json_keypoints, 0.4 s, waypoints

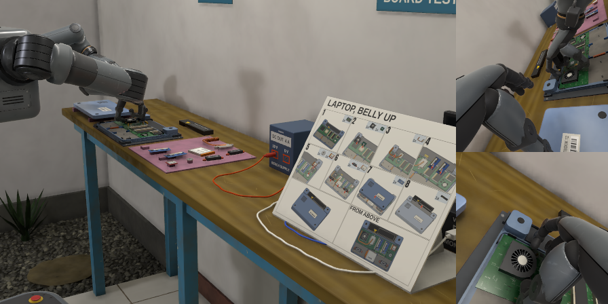R 567 120 16, 2 11 -99, 96 -29 -2, 31, tips 17 13 109, 27 79 111, 6 44 74, -13 40 66. L 590 319 124, 11 -24 -97, -38 89 -26, 96, tips 17 13 122, 29 -106 123, 6 -107 125, -18 -107 121. Base. Camera -518 -1682 490, 63 73 -27, 76 -65 0
{"right": {"points": [564.8, 106.3, 135.4, 542.2, 127.4, 16.7, 591.3, 112.4, 15.8], "thumb": [17.1, 13.5, 109.3], "index": [26.9, 78.8, 110.6], "middle": [5.6, 43.9, 73.6], "ring": [-13.1, 40.1, 65.6]}, "left": {"points": [576.7, 347.8, 239.3, 568.0, 370.8, 108.3, 612.1, 267.9, 138.7], "thumb": [16.9, 12.7, 122.0], "index": [29.1, -106.0, 123.5], "middle": [5.6, -106.9, 124.6], "ring": [-18.0, -107.0, 121.0]}, "base": [0.0, 0.0, 0.000]}

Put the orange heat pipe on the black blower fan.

{"right": {"points": [564.9, 106.4, 153.5, 542.0, 127.6, 34.7, 591.7, 112.4, 33.8], "thumb": [17.4, 13.5, 109.9], "index": [27.5, 78.9, 110.6], "middle": [5.6, 44.2, 74.0], "ring": [-13.3, 40.0, 66.1]}, "left": {"points": [576.5, 347.8, 239.5, 567.8, 370.7, 108.5, 612.1, 267.9, 138.9]}}
